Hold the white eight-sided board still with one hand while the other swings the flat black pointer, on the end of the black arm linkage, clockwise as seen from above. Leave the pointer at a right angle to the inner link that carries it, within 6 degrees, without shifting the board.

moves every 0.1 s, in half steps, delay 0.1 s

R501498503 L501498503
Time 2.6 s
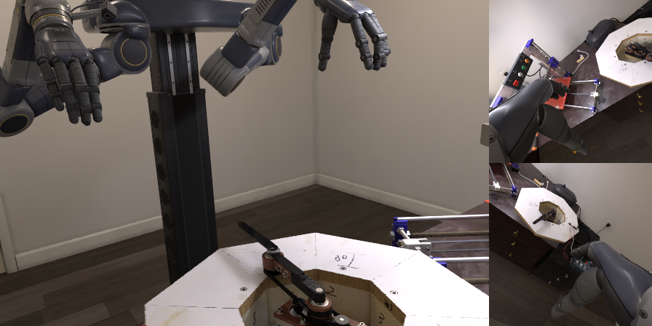C514 R434517407500600500556500417096t515488623i521606624m504606625r487607622l472604602e370517458 L547504435500600500444500583096t515512623i521394624m504394625r487393622l472396602e488505488

Lt507496501i500497499m500499500
Lt537473501i501491496m500491499r500496499
L500500504t557443487i503475486m500478495r498487495l497496497
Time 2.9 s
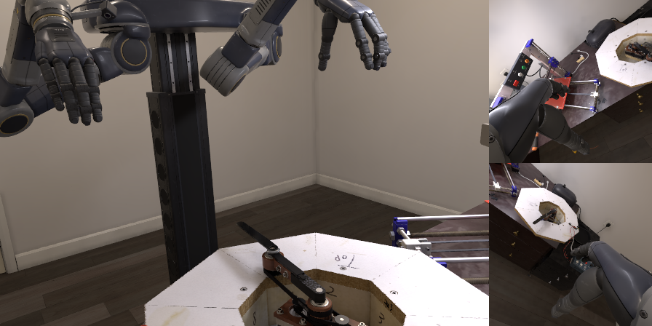C514 R434517407500600500556500417096t515488623i521606624m504606625r487607622l472604602e370517458 L547504435500600500444500583096t528505625i521391623m504391625r487392621l472396602e488505488

Lt549419467i505470479m500461483r496472485l494491493
Lt510414453i505473478m500465479r496470480l490484486
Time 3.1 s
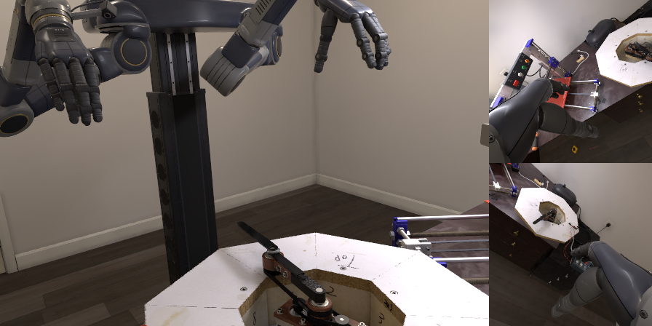C514 R434517407500600500556500417096t515488623i521606624m504606625r487607622l472604602e370517458 L547504435500600500444500583073t574459612i524373613m504369619r486378616l470393601e488505488

Lt486440464l491484485
Lt480469481i501492491m500492491r499490491l494489489
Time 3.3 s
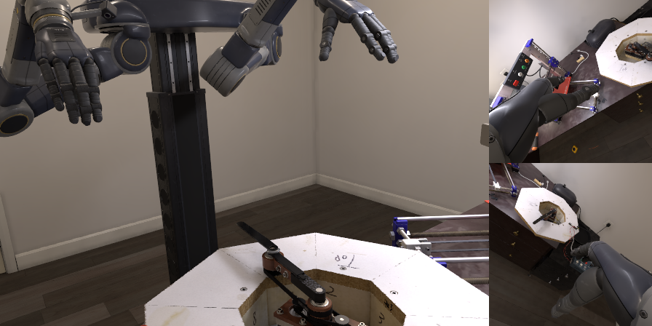C514 R434517407500600500556500417096t515488623i521606624m504606625r487607622l472604602e370517458 L547504435500600500444500583044t575417587i526363605m504352607r484362605l465385595e488505488

Lt487487492r499495495
Rt500501500i500499500m500499500r500499500 Lt493495497l498497496
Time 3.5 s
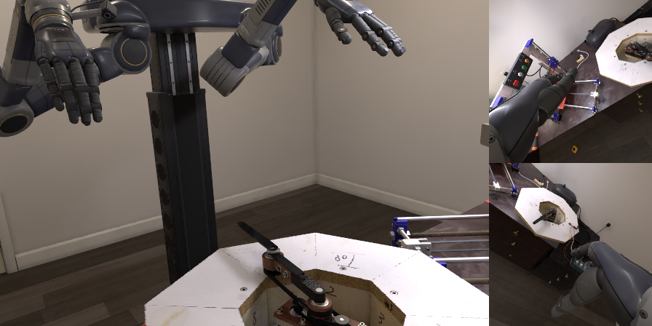C514 R434517407500600500556500417096t515488623i521606624m504606625r487607622l472604602e370517458 L547504435500600500444500583030t560398575i526360602m504348602r483356599l461378587e488505488

R509500500500496500500t500509501i500491501m500491500r500491500l500493504 L501504498498502499500t496498500
R520502496500488500500t500512501i500487501m500488500r500488500l500491505 L501514489498506499500t500500501
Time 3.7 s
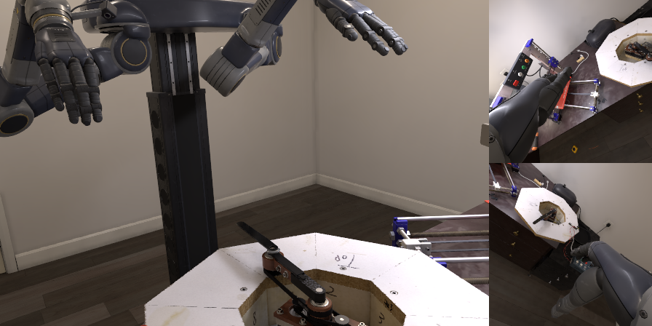C514 R435517407500600500556500417096t515489623i521604625m504606625r487606622l472604602e370517458 L547504435500600500444500583028t558397574i526360602m504347602r483355598l460378586e488505488

R536506489497478501500t500515501i500486501m500488500r500488500l501491504 L500528478496512500500t499500500l500499498
R552508483497468501500t500513500i500488500m500488500r500488500l501490504 L499540471496518500500t501500500
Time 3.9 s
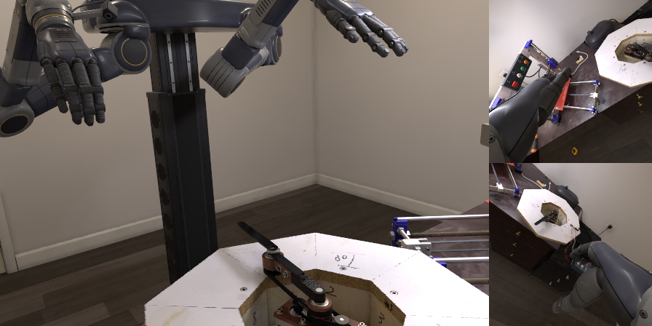C514 R437517406500600500561500421082t515498624i521594625m504596625r487596622l472597606e372517455 L547507433500600499447501585028t557397575i526360602m504347602r482355597l460378586e488507489

R559510479498464499500t500512500i500489500m500488500r500488500l500492502 L500546467494520499500t499499500
R560510477498464499500t500513500i500489500m500488500r500488500l500487502 L501548465494520499500
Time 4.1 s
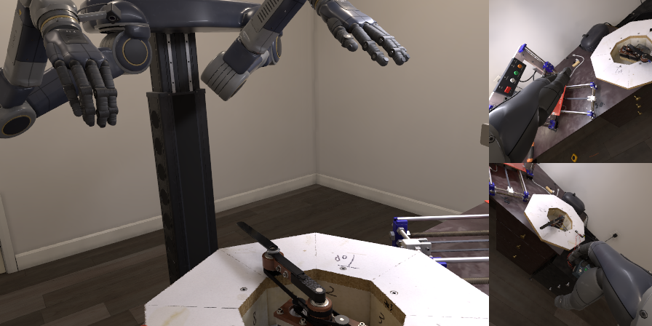C514 R443519403500600500571500430066t515507624i521586626m504589625r488589622l473591608e376517451 L547512429500600498454502589028t557397574i526360602m504347602r482355597l460379587e489510489

R559512479498464499500t500505500i500494500m500488500r500489500l500488500 L498548466494518499500
R560512482498464499500t501511499i500495499m500498499r500495500l500494500e534494465 L498548468494518499500t501501500
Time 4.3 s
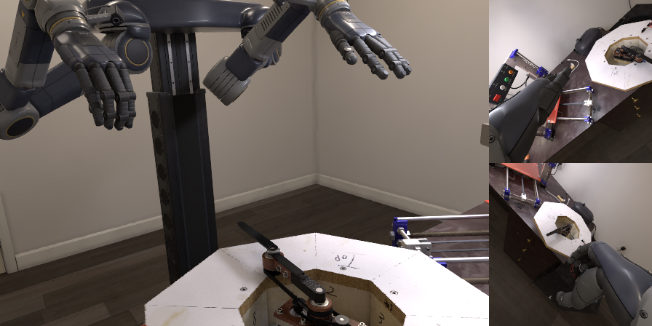C514 R450520400500600499580500440052t515514624i521580626m504581625r488581622l473583610e380517447 L547517425500600496460504592028t556396574i526360602m504347602r482355597l460379587e490513490

R558512481497464501500t500501500i500496500m500497500r500497500e536492466 L498548468494520499500t499500500
R559512479497464501500t500502500m500498500r500498500l500499500e541492464 L498548468494520499500
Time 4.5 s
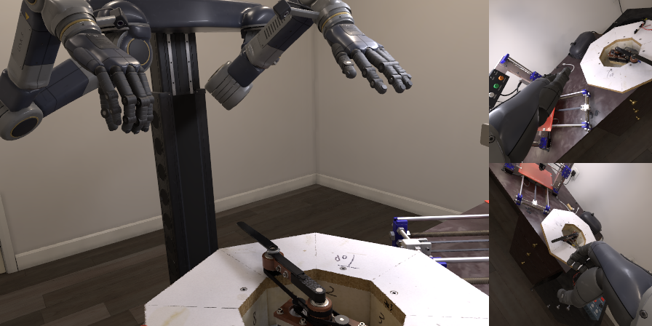C514 R456522398500600499588499452045t516518624i521577625m504579625r488578622l473579609e383516443 L546523421500600494467506594028t556396574i526360602m504347602r482355597l460379587e491515490

R559514479498464499500t500511498i500493499m500494499e542494467 L499550469494520499500t499500500
R559516479498464499500t500501500i500499500m500498500 L499550469494520499500
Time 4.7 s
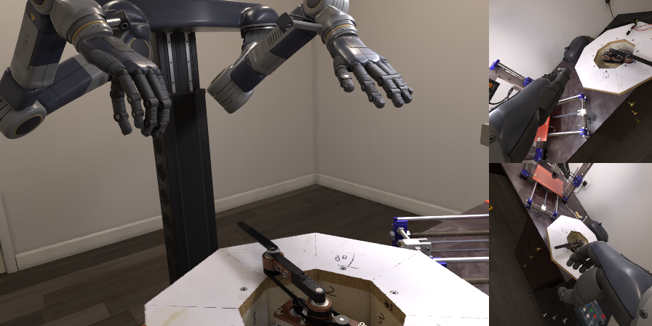C514 R465524395500600498595499468040t515520624i521574625m504576625r488576622l473578609e388515439 L546530416500600491476509597028t555396574i526360601m504347602r482355597l460379587e492517491

R559516479498464499500i500501500 L499548469492518498500
R558518481498464499500 L500552471494518499500e514514502
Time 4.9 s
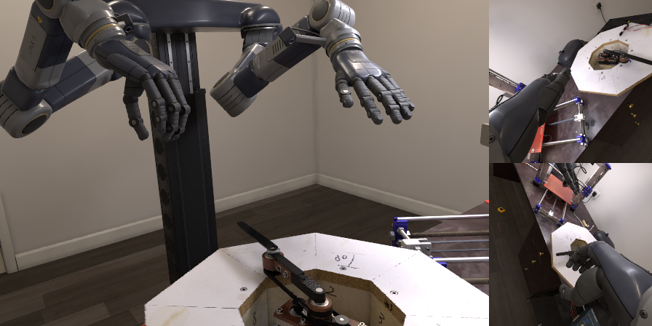C514 R469525393500600498598499479036t515522624i521573625m504575625r488576622l473578609e394514436 L546534412500599489482510598028t555396574i526360601m504347602r482355597l460379587e494520491

R556518480496466498500 L500552473494520499500e515510501
R556520480496466500500i500501500 L500550473494520499500
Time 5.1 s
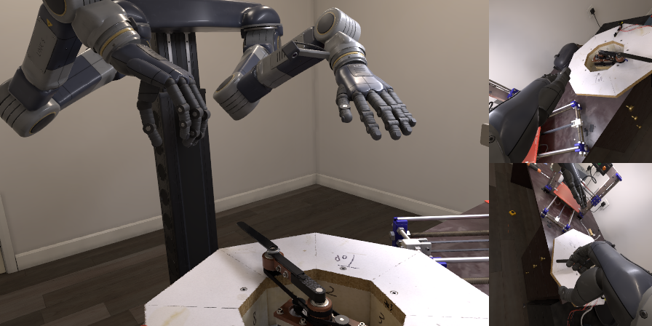C514 R477528389501600497600499495041t515519624i521575625m504575625r488576622l473578609e400513433 L546541408499599487491513599028t555396574i526360601m504347602r482355597l460379587e496521491

R555522482497464501500 L499552475494520499500
R553524481498464499500 L500554476493518501500
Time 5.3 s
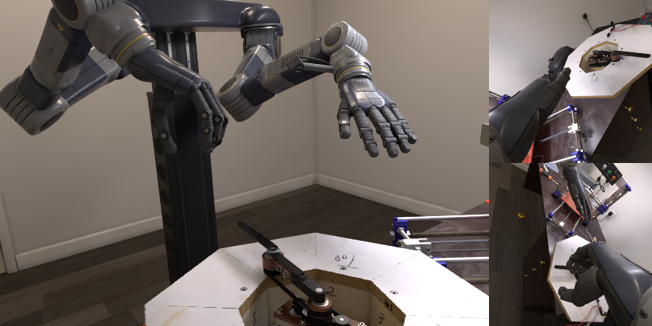C514 R483531387501600497600499509041t515519624i521575625m504575625r488576622l473578609e406512430 L546547405498599485499515599028t555396574i526360601m504347602r482355597l460379587e498522491

R553528481498464499500 L500556478493518501500
R550532484497464501500 L499554479492520498500
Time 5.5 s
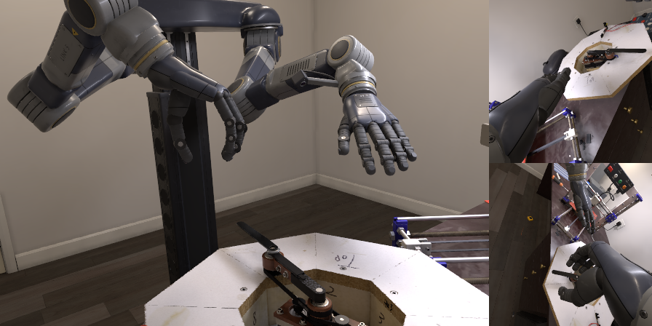C514 R488533385502600497598499519041t515519624i521575625m504575625r488576622l473578609e414511427 L546552402497599483504517599028t555396574i526360601m504347602r482355597l460379587e501524491

R544538486497464501500 L499556484492520498500
R539544488498464499500 L502556487494520499500
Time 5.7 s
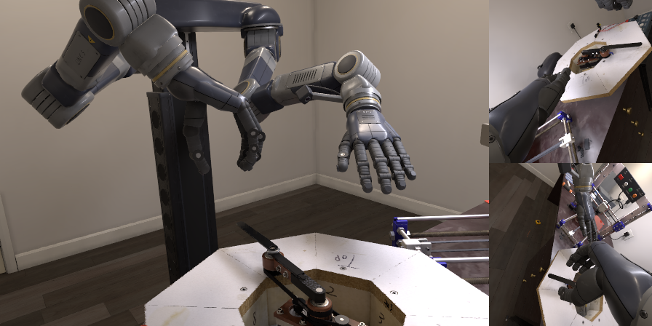C514 R494538382502600496593499536041t515519624i521575625m504575625r488576622l473578609e422509426 L545560399496598481514520597028t555396574i526360601m504347602r482355597l460379587e504526492

R528544491498468499500 L502550492494516499500
R515536496497476501500 L501538498496512500500
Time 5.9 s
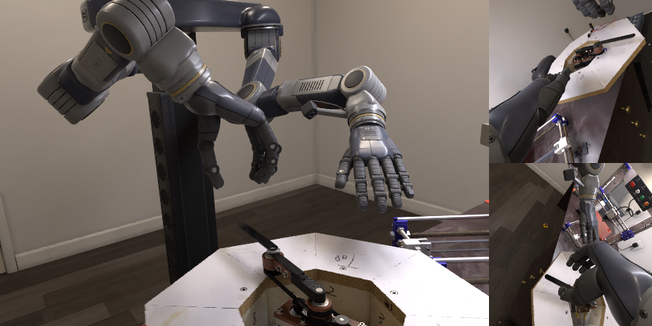C514 R497543381503600497589499546041t515519624i521575625m504575625r488576622l473578609e429508425 L546564398495598480519521596028t555396574i526360601m504347602r482355597l460379587e507527492

R504520502497486501500 L499522502498508499500
R500506504
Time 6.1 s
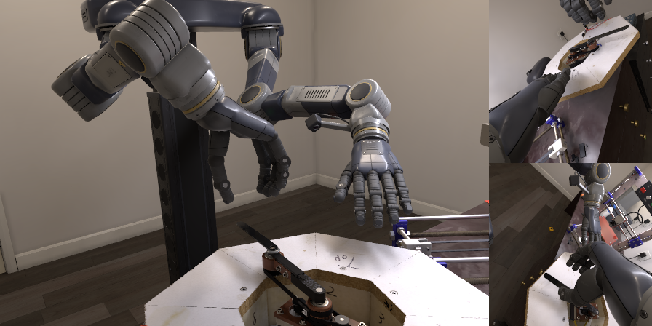C514 R499547380502600496585500553041t515519624i521575625m504575625r488576622l473578609e432507425 L546569398494598479524522595028t555396574i526360601m504347602r482355597l460378587e509528492

hold
hold
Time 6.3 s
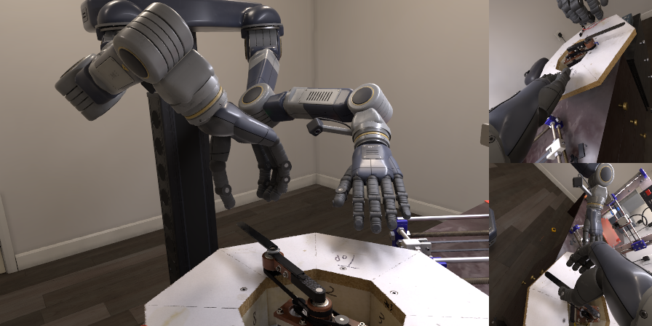C514 R499547381503600496585500553041t515519624i521575625m504575625r488576622l473578609e432507425 L545569398495598479524522595028t555396574i526360601m504347602r482355597l460378587e509528492

hold
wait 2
R502496505 L500498504e497494496
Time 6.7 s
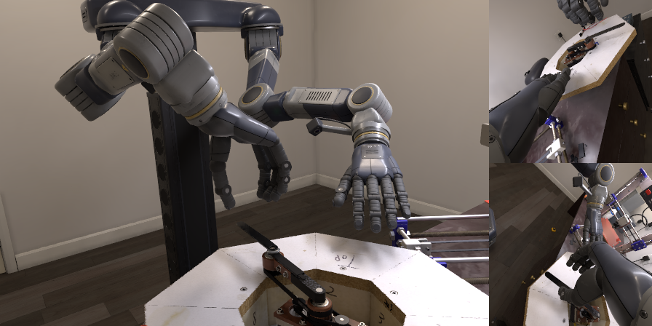C514 R499547380503600496585500553041t515519624i521575625m504575625r488576622l473578609e432507425 L546569398495598479524522595028t555396574i526360601m504347602r482355597l460378587e509528492

hold
L500496504
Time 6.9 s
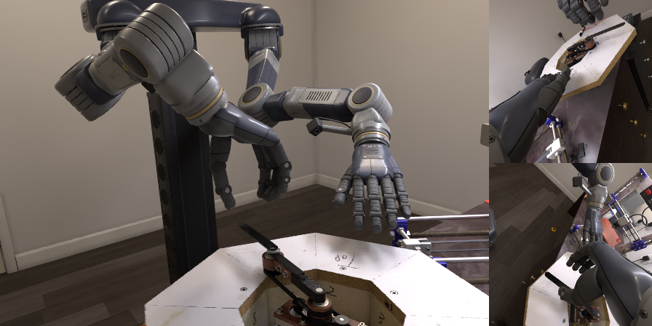C514 R499547381503600496585500553041t515519624i521575625m504575625r488576622l473578609e432508425 L545569398495598479524522595028t555396574i526360601m504347602r482355597l460378587e508527492

R500498504
hold
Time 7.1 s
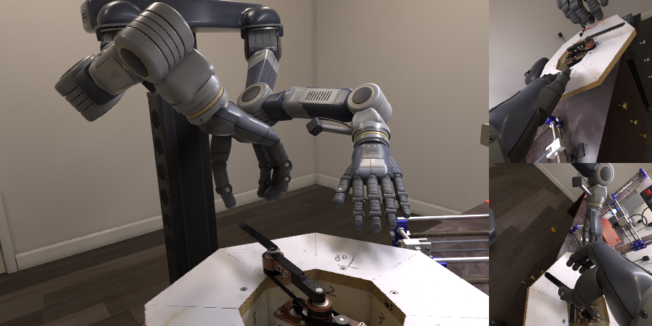C514 R499547381503600496585500553041t515519624i521575625m504575625r488576622l473578609e432508425 L546569398495598479524522595028t555396574i526360601m504347602r482355597l460378587e508527492

R498502504t500505500i500495500m500495500r500495500l500495500 L499502502
R498516504 L499518502
